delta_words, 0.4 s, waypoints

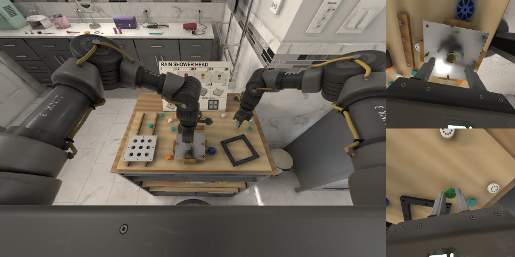R 262 591 452, 0 100 1, 71 0 70, 24. L -20 544 319, -1 100 1, -7 1 -100, 72. Base. Head 0 54. Camera 647, 0 81 58, 100 0 0

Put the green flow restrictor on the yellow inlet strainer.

R left 94 up 31 near 44 tipaway 0 close 4 L left 46 up 9 tipaway 4 cw 28 tipleft 6 B500500499 E501499
